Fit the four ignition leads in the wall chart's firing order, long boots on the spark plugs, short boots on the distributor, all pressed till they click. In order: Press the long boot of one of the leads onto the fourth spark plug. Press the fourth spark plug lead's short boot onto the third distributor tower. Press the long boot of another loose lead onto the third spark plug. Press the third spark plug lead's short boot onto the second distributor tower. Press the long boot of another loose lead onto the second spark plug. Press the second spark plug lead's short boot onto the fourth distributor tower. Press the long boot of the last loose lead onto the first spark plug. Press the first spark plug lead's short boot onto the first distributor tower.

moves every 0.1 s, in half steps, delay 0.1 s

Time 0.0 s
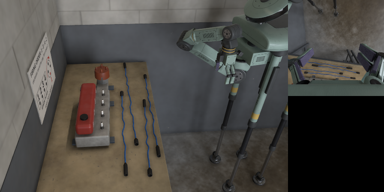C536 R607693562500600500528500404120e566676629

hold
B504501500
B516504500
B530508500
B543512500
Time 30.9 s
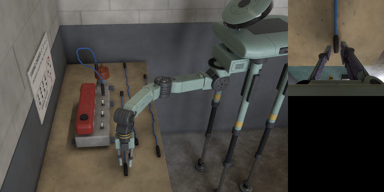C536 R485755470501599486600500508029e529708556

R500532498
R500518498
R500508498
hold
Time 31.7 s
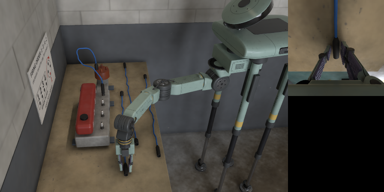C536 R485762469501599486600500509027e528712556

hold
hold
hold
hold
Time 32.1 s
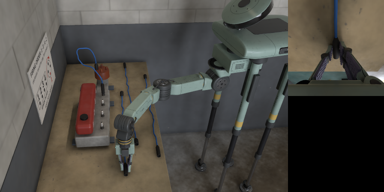C536 R485762469501599486600500509019e528712556

hold
hold
hold
R498490500
R493478503502498502500
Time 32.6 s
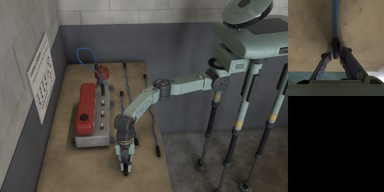C536 R485762469501599486600500509018e528712556

R485454511505494505500
R475434519510492510500
R462422530515488516500
R455420537518484518500
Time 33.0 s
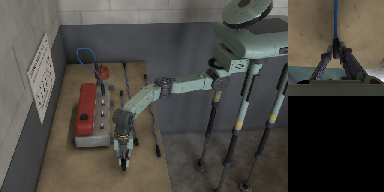C536 R482752472498599490599504513018e530706554

R450418542520484521500
R447420543519482523500
R444422549519482525500
R443428551519482525500
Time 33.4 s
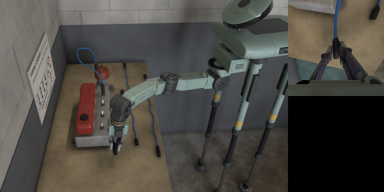C536 R472737479485599501596514525018e536696548

R445430551519482525500
R450436550519482525500
R451440553521482527500
R453444555521482527500
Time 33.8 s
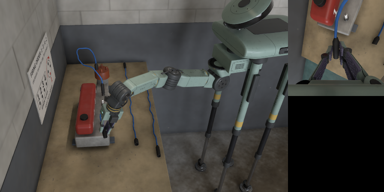C536 R459720492465593512586527543018e537688551

R457448554519482525500
R463452555521484523500
R466456558523484524500
R470462559521484523500e486480571
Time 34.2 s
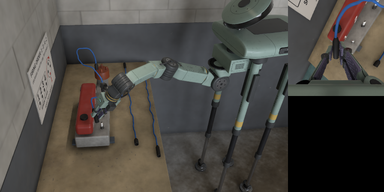C536 R450708504446582520573535558018e533682563

R474470562521486523500e483492574
R479476565524486522500e481502576
R486482564526488520500e482512578
R490488570528488523500e482514582
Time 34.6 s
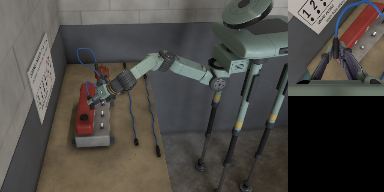C536 R444701517430567525559535572018e530679579

R496498571528488521500e489512586
R502508572527488518500e493516587
R510516576529488519500e500512590
R515526579529488517500
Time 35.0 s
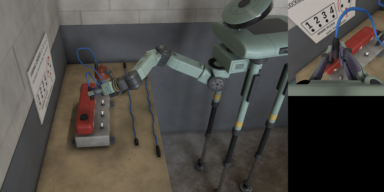C536 R443700533418548529546528584018e527682598

R519538580529490517500
R523548581529490517500
R524556577528488514500
R523562573526486514500
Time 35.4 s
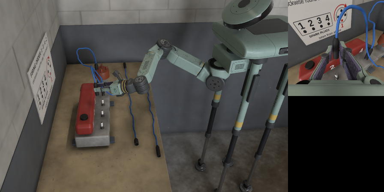C536 R447706548410532530536516592018e531683618

R515562559522488513500
R509556541516492512500
R503538523509496506500
R500522510503498503500
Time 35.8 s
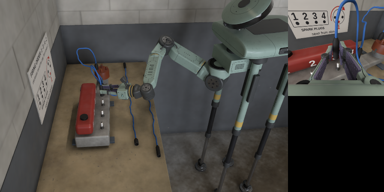C536 R451719562405517526526502596018e535685631

R499508504
hold
R500500500
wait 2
R500502500502498500500
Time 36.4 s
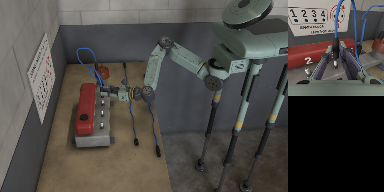C536 R452723564404514524525500597018e534686632

R500506498
R498512498
R499520496502500502500
R500524498
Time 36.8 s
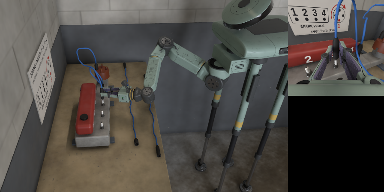C536 R451725564404513524524499597018e534687632

R500526500e493508494
R500526500
R500526500
R500526498
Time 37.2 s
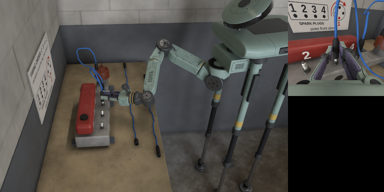C536 R451730564404511524524499597018e532689630

R500526498
R500524498
R500524498
hold
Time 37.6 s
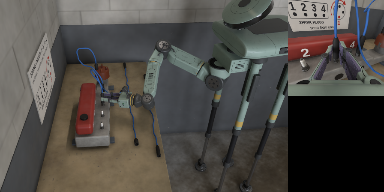C536 R452733564403510524524499597018e531691630

R500516498
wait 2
R500504498
R500496498
R500494498
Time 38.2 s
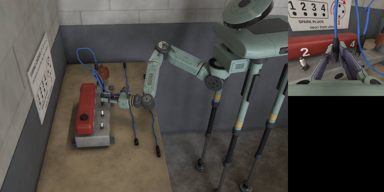C536 R451733564404511524524499597018e531692630

hold
hold
R500498498500500500518
R500502498
hold
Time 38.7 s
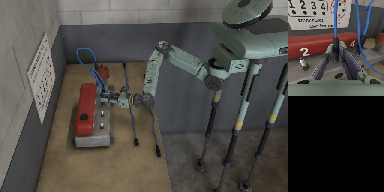C536 R451733564404513524524499597018e532691630

hold
hold
hold
hold
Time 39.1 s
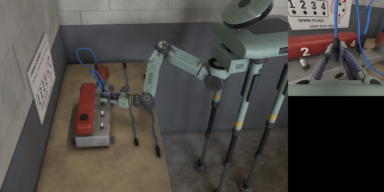C536 R451734564404513524524499597025e531691630

hold
hold
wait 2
R502500500
hold
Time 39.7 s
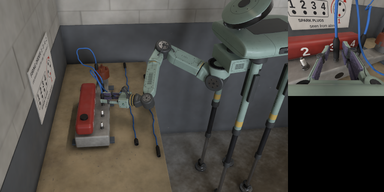C536 R451734564404513524524499597037e531691630

hold
hold
R506498499
R513496499
R523494497500498498500
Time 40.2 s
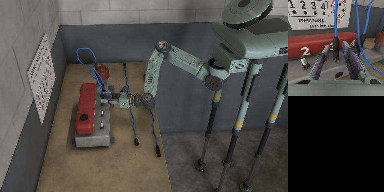C536 R452733564404513524524499597037e531691630

R531494497501496496500e511482507
R534496504504492491500
R530498513508486483500
R523502524510482476500e540492566
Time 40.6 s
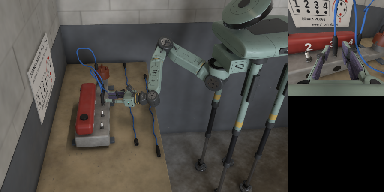C536 R459732564403517520519496598037e534688633

R516506528510478472500e546506576
R511508531510478472500e550516579
R511508533510476474500e554514572
R509508535510476474500e553520567
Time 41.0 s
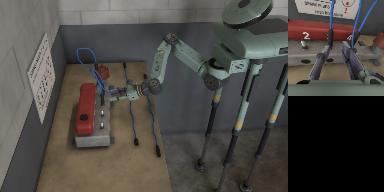C536 R463734570407536507501485599037e544688648

R509508535512476472500e549512554
R509510535510478472500e549500546
R509508535510478474500e542510540
R507508534510476474500e538506531
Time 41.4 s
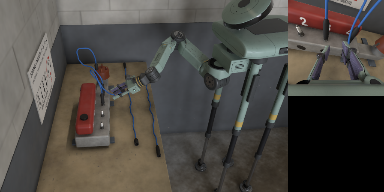C536 R465735578416554495481479596037e555690660

R506510536510476472500e536488520
R506508536512478472500e527492516
R506508536512476474500e516518518
R506510538512476474500e509522514
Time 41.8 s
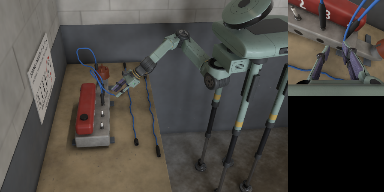C536 R466737586431571487460477589037e563689666

R507510541512476474500
R509510541512476474500
R508510545512476472500
R506510548514478474500
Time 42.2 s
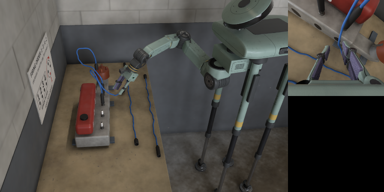C536 R468739594447583483442480579037e565693668

R507512553514478474500
R508512557514476472500
R508512557516476475500
R509514559516478475500
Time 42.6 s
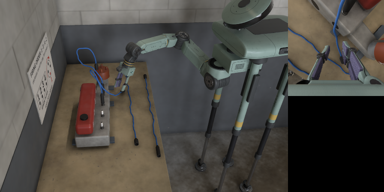C536 R469741605468593484426486566037e563693667

R509514561516478475500
R507518559514478474500
R505520550513482478500
R503518533510488484500
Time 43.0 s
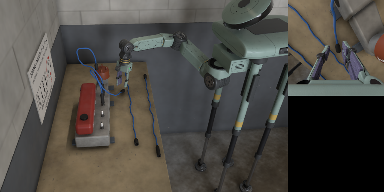C536 R472745620491599491413496549037e559694665

R502512519506492491500
R501506506503496497500
hold
R500500500
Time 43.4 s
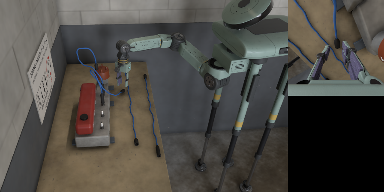C536 R472748623497600494410500544037e556694663

hold
R500500500500500500495
R500506500498498502500
R498514502493494503500
R497526503489488504500
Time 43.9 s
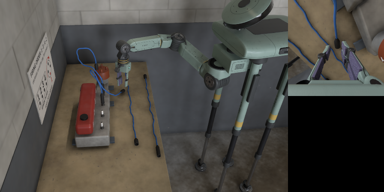C536 R472748623497600494410500544032e557695663

R497536503487486505500
R496542501488488506500
R496542499493492505500
R497534495
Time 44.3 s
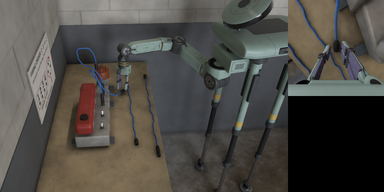C536 R471754624495599485407500536032e558702667

R499526496
R498516498
R500508500
R500502500
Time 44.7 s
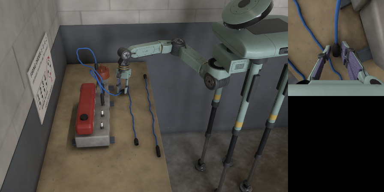C536 R471761623494598483406500534032e558705667

R500500500500500500468
hold
hold
hold
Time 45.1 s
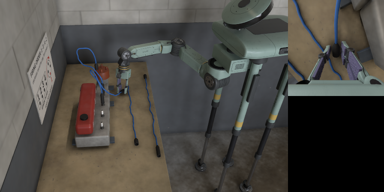C536 R471762623494598483406500534030e558705667

hold
hold
hold
hold
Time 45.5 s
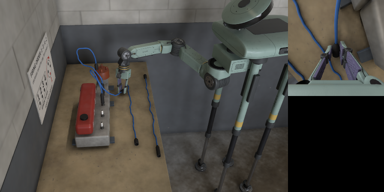C536 R471762623494598483406500534021e558705667

hold
hold
R500492500498500502500
R498480500493500503500
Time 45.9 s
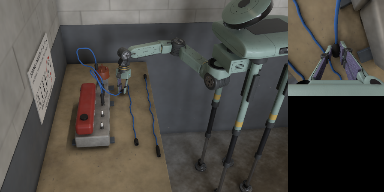C536 R471762623494598483406500534021e558705667

R494464499487502505500
R490450498479504510500
R488442497473506512500
R489442495470506514500
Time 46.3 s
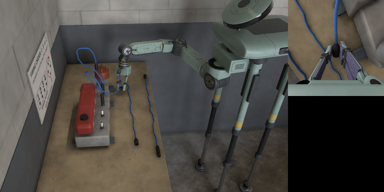C536 R469754623489596474406499535021e561706669

R487446493468508513500
R487446493466508513500
R487446495468506513500
R487446495468506515500
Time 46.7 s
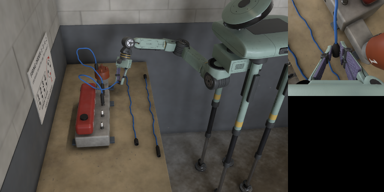C536 R467742621478586454409498541021e565710673

R487448495468508515500
R487446495468510515500
R486448497470510516500
R484448500469510518500
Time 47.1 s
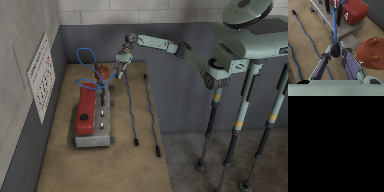C536 R464732621468572439411498545021e569716675

R479452503469508518500
R474454506469510518500
R467460509471510518500
R458464513471510518500
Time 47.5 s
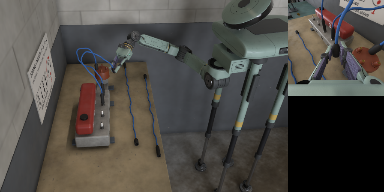C536 R460720621455552427415498552021e571724676

R446476521471510518500
R439490527473510519500
R441506526476508515500
R448516521481506512500
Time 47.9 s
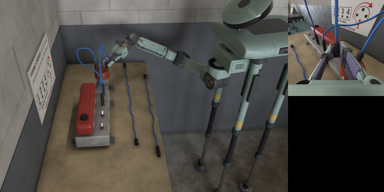C536 R448714626443526422419499559021e567733672

R466518513488506508500
R485512505495504505500
R494504501
R498502500500500500500
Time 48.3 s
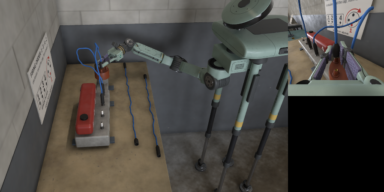C536 R441717629439514422421500562021e562740668

hold
hold
hold
hold
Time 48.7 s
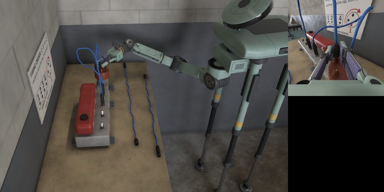C536 R440717629439514422422500562021e562740668

hold
hold
hold
hold
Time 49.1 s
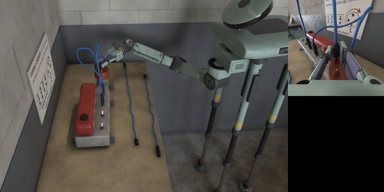C536 R440717629439514422422500562021e562740668

R500504498
R500508498
R498514500502500498500
R498518500
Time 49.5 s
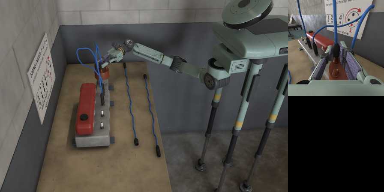C536 R440718628439514422422500562021e562740668

R500520498
R500524498
R500522500
R500524498
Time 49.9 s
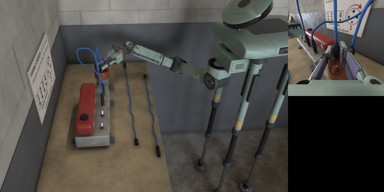C536 R440722628438515423422499562021e563742668

R500524498
R500524498
R500518498
hold
